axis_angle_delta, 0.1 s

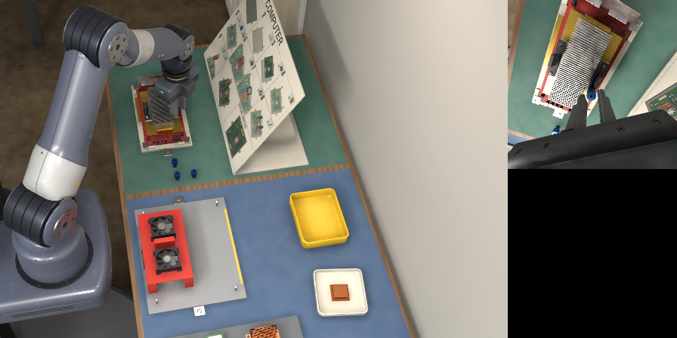R 384 369 878, 0 0 -100, 73 68 0, 20. Base. Camera 236 -845 2269, 17 57 -80, 98 -21 6

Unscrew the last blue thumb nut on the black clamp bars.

position: -0.2 -0.1 0.0; rotation: 0.00 0.00 -1.00 29.5; gripper: 2.8
